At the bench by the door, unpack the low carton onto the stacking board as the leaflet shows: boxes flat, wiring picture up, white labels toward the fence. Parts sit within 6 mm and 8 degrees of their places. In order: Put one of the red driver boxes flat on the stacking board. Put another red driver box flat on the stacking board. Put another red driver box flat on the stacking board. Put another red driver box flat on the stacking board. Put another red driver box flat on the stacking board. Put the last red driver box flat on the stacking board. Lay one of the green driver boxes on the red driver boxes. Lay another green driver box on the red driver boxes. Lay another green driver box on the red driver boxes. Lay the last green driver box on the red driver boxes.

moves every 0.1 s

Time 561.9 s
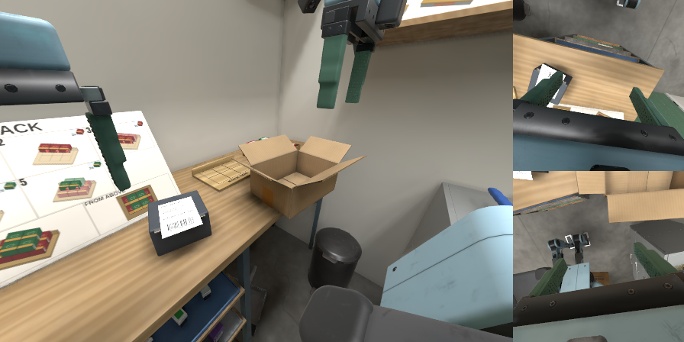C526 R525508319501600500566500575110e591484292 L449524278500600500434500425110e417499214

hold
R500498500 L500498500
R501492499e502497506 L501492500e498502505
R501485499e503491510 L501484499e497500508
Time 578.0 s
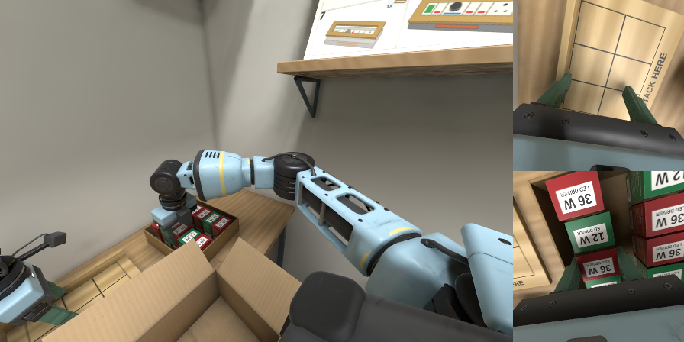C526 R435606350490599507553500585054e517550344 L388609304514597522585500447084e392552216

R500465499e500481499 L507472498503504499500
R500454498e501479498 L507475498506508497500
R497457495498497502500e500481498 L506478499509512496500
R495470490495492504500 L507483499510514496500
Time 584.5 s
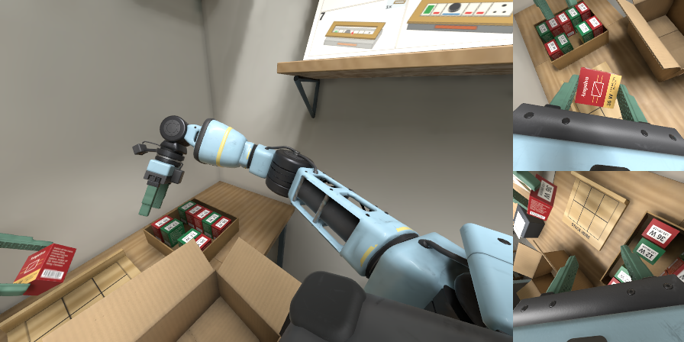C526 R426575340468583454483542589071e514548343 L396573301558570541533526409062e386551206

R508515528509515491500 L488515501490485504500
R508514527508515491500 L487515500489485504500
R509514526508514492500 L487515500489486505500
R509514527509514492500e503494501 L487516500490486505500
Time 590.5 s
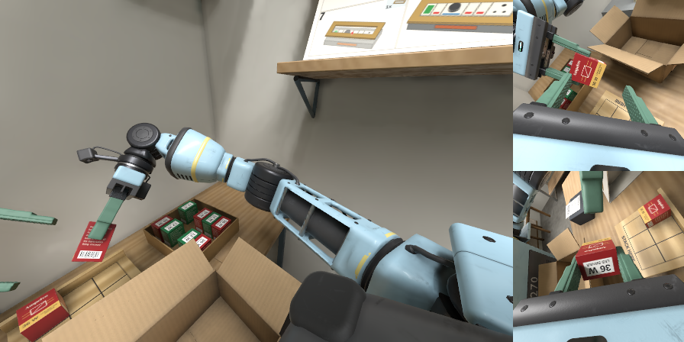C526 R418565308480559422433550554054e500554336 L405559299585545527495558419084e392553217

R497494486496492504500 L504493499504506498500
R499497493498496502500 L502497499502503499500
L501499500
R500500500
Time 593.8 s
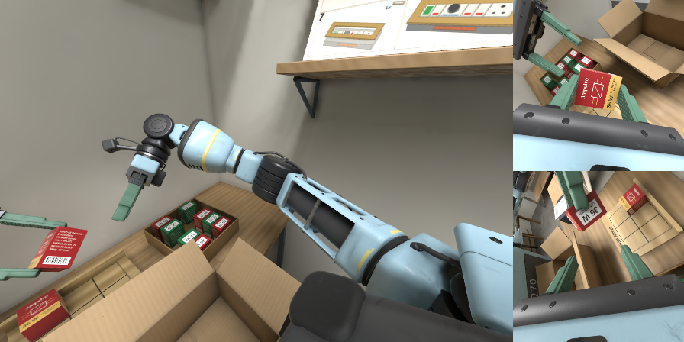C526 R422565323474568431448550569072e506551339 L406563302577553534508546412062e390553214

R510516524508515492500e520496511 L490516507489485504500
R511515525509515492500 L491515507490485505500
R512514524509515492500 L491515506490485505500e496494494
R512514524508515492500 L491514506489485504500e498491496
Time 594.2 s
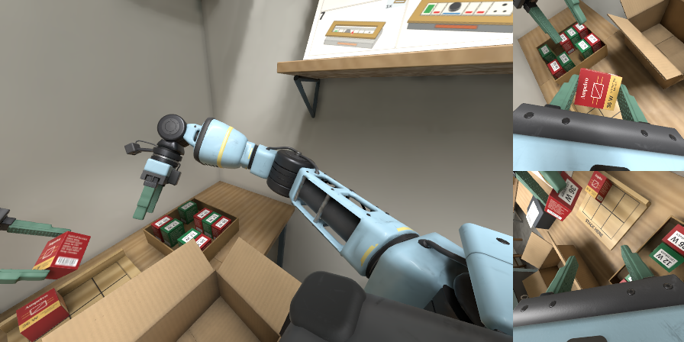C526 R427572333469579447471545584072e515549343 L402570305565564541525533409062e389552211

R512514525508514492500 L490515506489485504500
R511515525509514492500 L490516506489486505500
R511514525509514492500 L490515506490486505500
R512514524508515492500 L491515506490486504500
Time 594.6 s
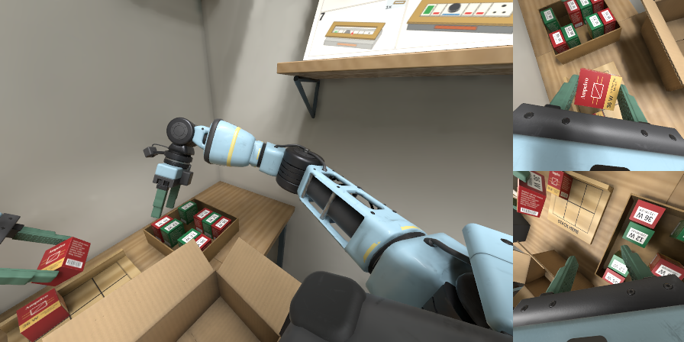C526 R432578343470588464495536593072e520547345 L398576308551575542543520412062e389549211

R513514524508515492500 L491515505489485504500
R513514524509514492500 L491515505489485505500
R512514525509514492500 L490515505489485505500
R512514524508515492500 L490515505490486504500
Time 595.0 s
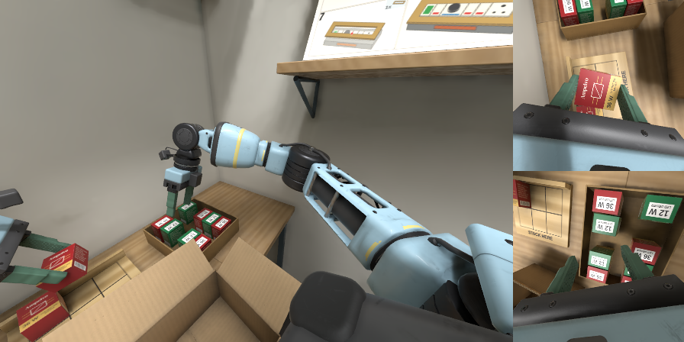C526 R438584354475595481520524595072e524547346 L394583310537584539561509421062e390547214

R513514525508515492500 L490514505490486504500
R514513525509514492500e506495500 L491515504489485505500
R514513524509514492500e503495500 L491515504489485505500
R513512523508514493500e502497500 L491514504490486504500
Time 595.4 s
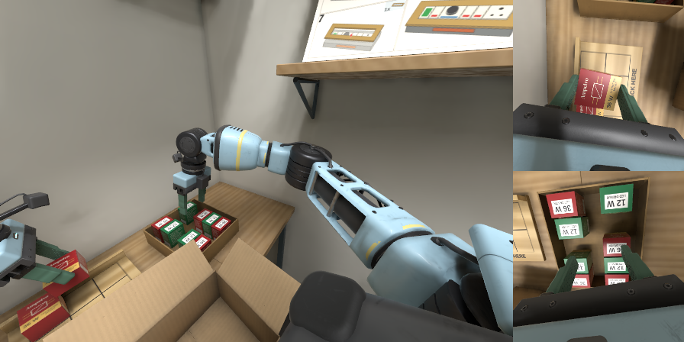C526 R444591364485599498542508590072e525545347 L390590312524592532577502436062e394545219

R511512520507512493500 L492513503491488503500
R508507514505509495500 L494507503493491503500
R505504507503505497500 L497504501496495502500
R503502503 L499502500
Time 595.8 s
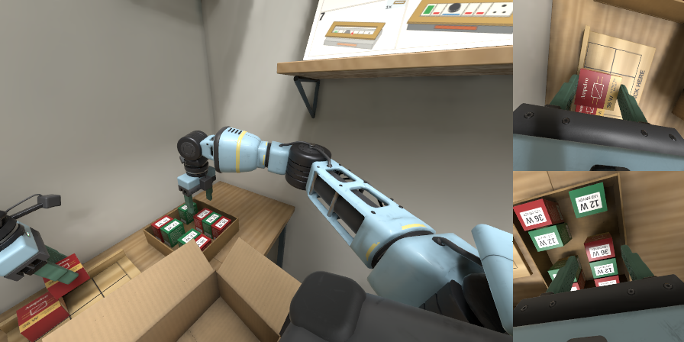C526 R447593370491599506552500585072e525545346 L388593313518595526583500445062e398544224

R500500501
R500500500500500500500
hold
R500508499500500500497 L500507500
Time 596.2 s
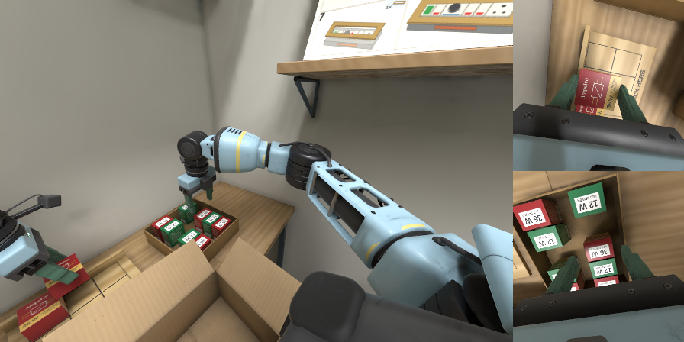C526 R447594370491599506552500585072e525545346 L388593313518595526583500445062e398544224

R499521499500501500500 L501519500
R499530499 L501528501
R499530500500500501500 L500529501
R499525500 L500523500
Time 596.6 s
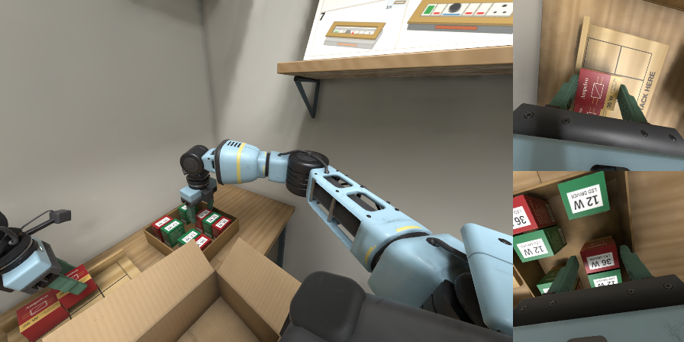C526 R447606369491599506553500585069e526550347 L388604313518595526583499445062e398550224

R500518499 L501515499
R500510499 L500507500
hold
hold
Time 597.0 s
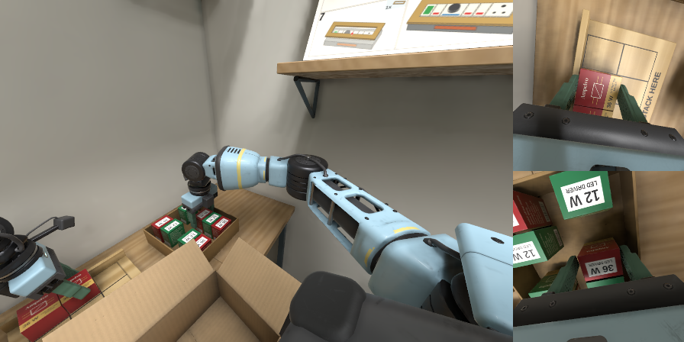C526 R447609369491599506553500585069e526553347 L388607313518595526583500445062e398552224

hold
R500499500500500500477 L500500500500500500510
L500500500500500500507
hold
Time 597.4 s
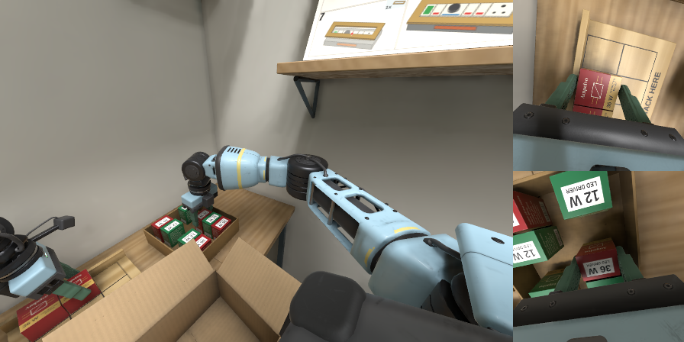C526 R447609369491599506553500585054e526553347 L388607313518595526583500445069e398552224

hold
R500495500 L500494499
R500486500e499490500 L500482499
R500472500 L501474499502502500515
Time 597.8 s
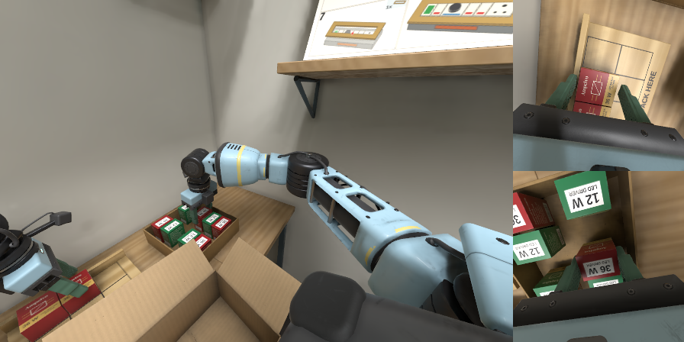C526 R447605369491599506553500585054e526551347 L388602313518595526583500444069e398550224

R500458500 L503474499505507499500
R498455496499498501500 L505478497507510497500
R494463490497495503500 L506482496509512496500
R491475482494491505500 L507484496510513496500
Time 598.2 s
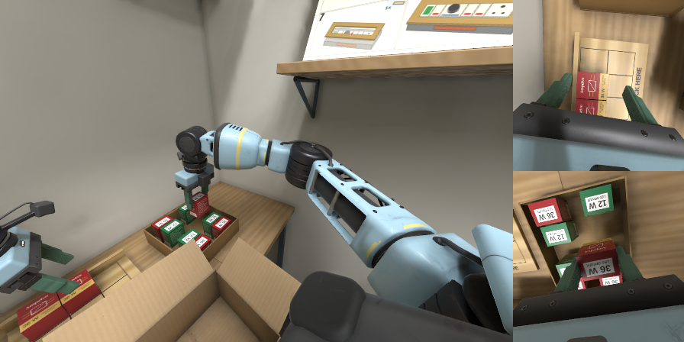C526 R445588367487599502548504587054e525544347 L390593312526591534574504432084e394548219

R488485477493487506500 L507485496510514496500
R486490474492485507500e501499499 L507485496510514496500
R485491472491485508500 L507485496510514495500
R486490472491485508500 L507485496510514495500
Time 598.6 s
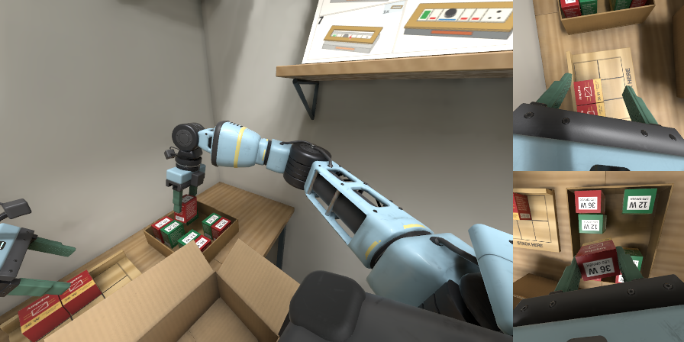C526 R439585355478597487527519594054e525545347 L393588310539583540558511420084e390550214

R487492472491485508500 L507486495510513496500
R486490473491485509500 L507484495510513496500
R487490472491485509500 L507484495510514496500
R487490472492485508500 L507485495510514496500
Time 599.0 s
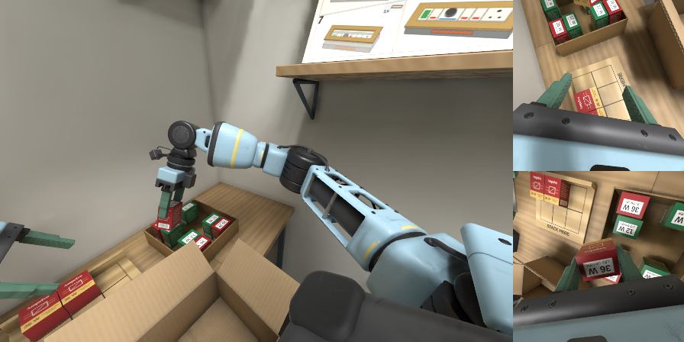C526 R433580343470590469502533594054e523548346 L396581308552574543542522412084e389552211

R487490473492485508500 L507485494510513496500
R487490473491485508500e490505497 L507485494510513495500
R488490473491485508500e488503497 L507484494510514495500
R488490472491485508500 L508485494509514496500
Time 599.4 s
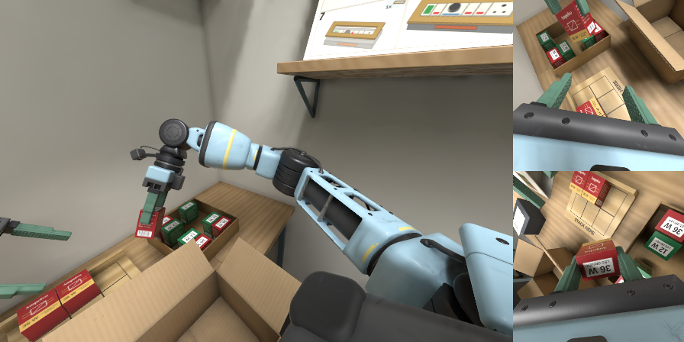C526 R428574331469581451477544587054e518549345 L400573305565564541525533409084e389553211

R488488472491485508500 L507483494510514496500
R489490472492485508500 L507484494510514496500
R489489473492485508500 L506485494510513496500
R489489473491485508500 L507485493510514496500
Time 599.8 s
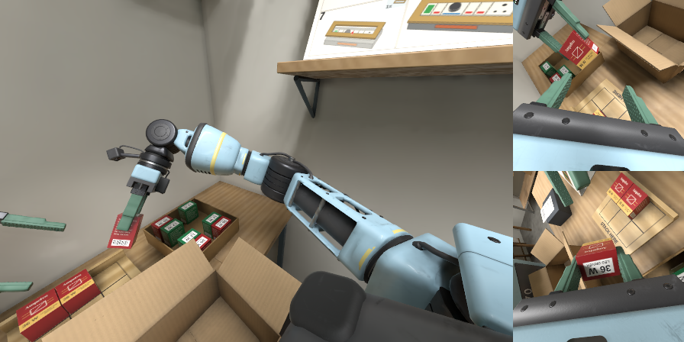C526 R423569319473571435453549573054e511552342 L402566302576554536509546412084e390554213

R489490473491486508500 L507485493509514496500
R489490473491486508500 L507485494509513496500
R490489473492485508500e479503487 L507485493510513496500
R491491477493487507500e482500488 L505487494508511497500
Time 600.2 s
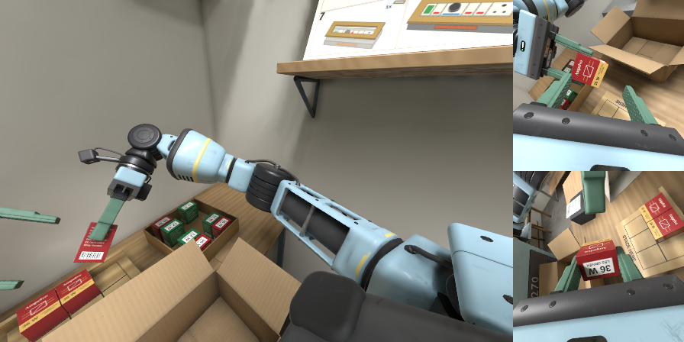C526 R418565308481559421433550554054e502555337 L405560299585545527495558419084e392553217

R493493483495491505500 L504491496505508498500
R497496490497495503500 L503495498503505498500
L501498499
hold
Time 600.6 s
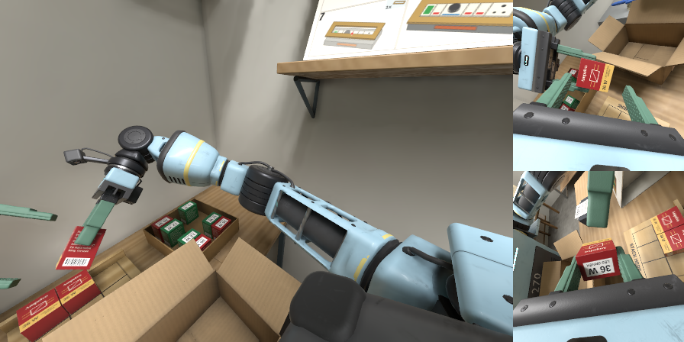C526 R417564305484555418427550548054e498554334 L406558298588542524491561422084e394552219

hold
hold
L509502504500501501500
L519504508501501501500
L523507509
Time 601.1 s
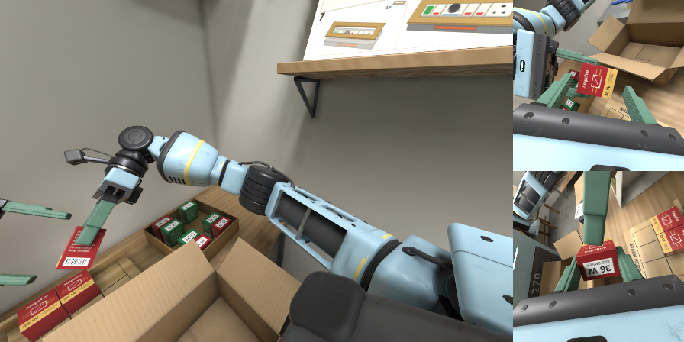C526 R417564305483555418428550548054e498555334 L411559301587543523490562422084e394553220

L519508506
L513505504
L507503502e498499499
L503502501e499498499
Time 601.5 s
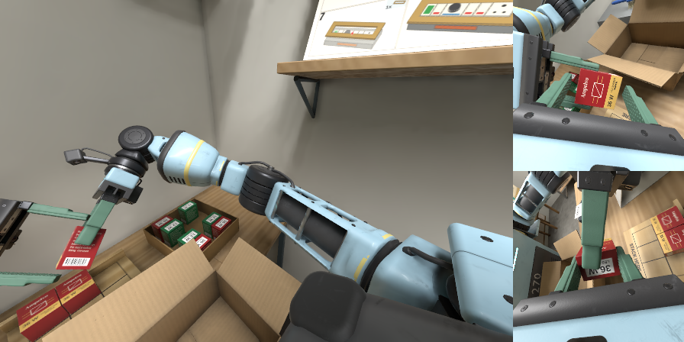C526 R417564305483555418428550548054e498554334 L416561302587543523490562422084e394556219

hold
hold
L500500500500500500470
hold
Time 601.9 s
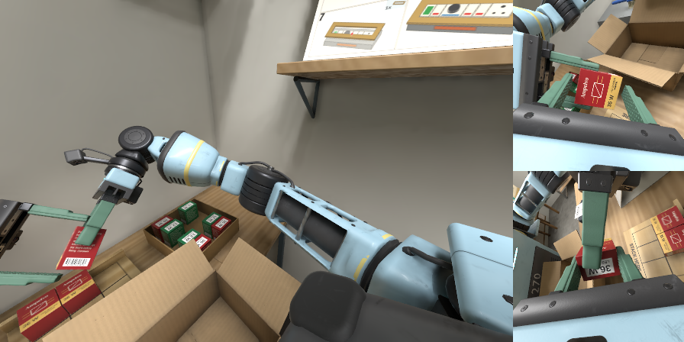C526 R417564305483555418428550548054e498555334 L416561302587543523490562422074e394556219

hold
hold
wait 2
R500500500499500500518
hold
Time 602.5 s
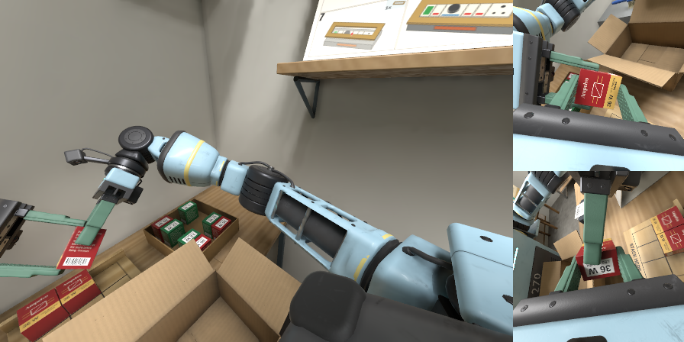C526 R417564305483555418428550548059e498555334 L416561302587543523490562422062e394556219

hold
L500500500500500500490
R500499501 L499499499
R501492510 L491492495
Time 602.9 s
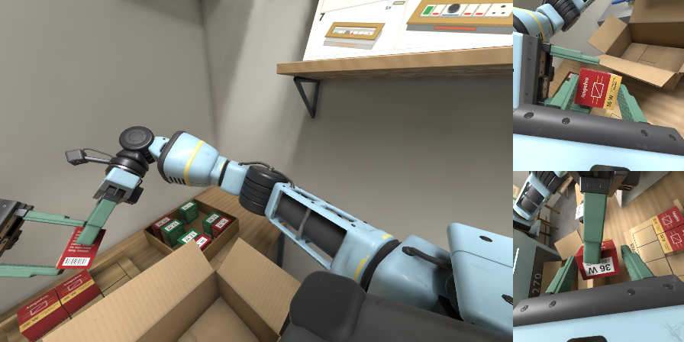C526 R417563305484554418428550548072e498555334 L416561302587543523490562422062e394556219

R504486520501501499500 L483487492499499500500
R509492523504505497500 L484492495496495501500
R513503523506510495500 L489501502493490502500
R516510522507513493500 L493508508491487503500
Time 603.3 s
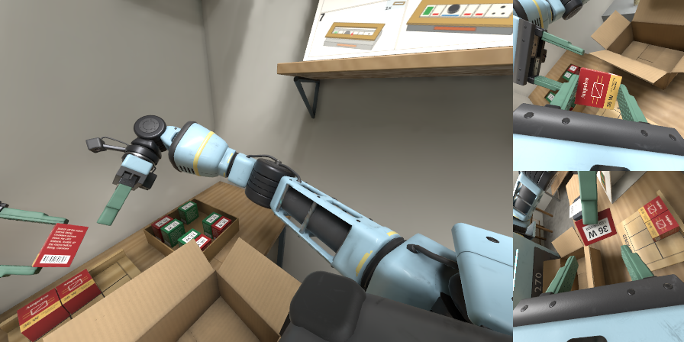C526 R420561314480559422434550555072e502552337 L410559301585546527495557418062e392553217

R517514521508514492500 L495512511490486504500
R517515520508514492500e530497515 L496514511490486504500
R518515519508515492500 L496514511490485503500
R518514519508515492500 L496514511490485504500
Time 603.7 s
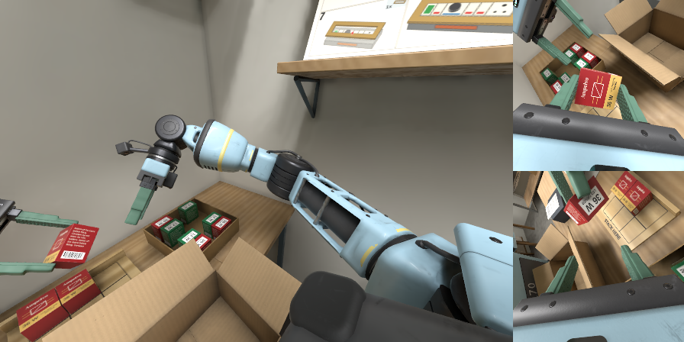C526 R429568323471572437457549576072e515551343 L408565306574556537513542410062e391553214

R518515520508514492500 L495513511490485504500
R518515520508514492500 L495513510490485503500
R519515520509514492500 L495514510490485503500
R519514520509514492500 L496514510490486504500
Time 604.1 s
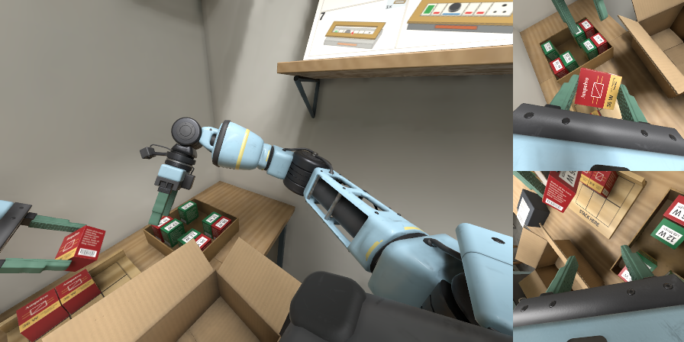C526 R437574332469583453480543588072e526550347 L406571310562566543532529410062e390551213

R519514520508515492500 L496514510489486504500
R519514520508515492500 L496513510489485504500
R520515520508514492500e519495503 L495514510490485504500
R520514520508514492500e519493502 L495514509490486504500
